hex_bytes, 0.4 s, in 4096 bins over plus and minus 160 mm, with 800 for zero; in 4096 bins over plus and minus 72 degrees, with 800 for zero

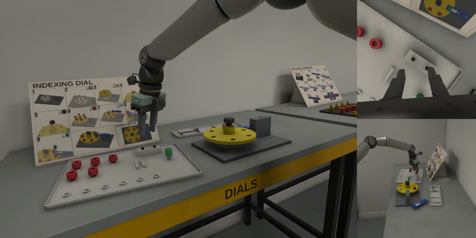R -112 167 621, -18 98 12, 55 0 83, 40. Camera 260, -1 22 98, 100 6 0

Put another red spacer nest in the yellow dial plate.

A5E45198583282D742A35
